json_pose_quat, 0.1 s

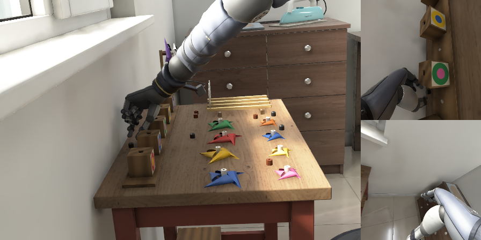R 544 -226 389, 0 0 -100, 100 0 0, 96, tips 15 -12 123, 21 106 124, 4 106 125, -13 107 122, -28 104 102. L 568 501 35, 8 56 -83, -99 15 0, 10, tips 15 -29 125, 15 -65 126, 6 -44 74, -10 -40 66, -22 -39 59. Base. Camera -263 1243 393, 64 -71 -29, -76 -65 -8
{"right": {"position": [0.544, -0.226, 0.389], "rotation": [0.000, -0.707, -0.707, 0.000], "gripper": 0.096, "thumb": [0.015, -0.012, 0.123], "index": [0.021, 0.106, 0.124], "middle": [0.004, 0.106, 0.125], "ring": [-0.013, 0.107, 0.122], "little": [-0.028, 0.104, 0.102]}, "left": {"position": [0.568, 0.501, 0.035], "rotation": [0.223, -0.623, 0.725, 0.192], "gripper": 0.010, "thumb": [0.015, -0.029, 0.125], "index": [0.015, -0.065, 0.126], "middle": [0.006, -0.044, 0.074], "ring": [-0.010, -0.040, 0.066], "little": [-0.022, -0.039, 0.059]}, "base": [0.000, 0.000, 0.000]}

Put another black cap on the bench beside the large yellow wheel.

{"right": {"position": [0.545, -0.226, 0.389]}, "left": {"position": [0.571, 0.506, 0.023], "little": [-0.021, -0.039, 0.059]}}
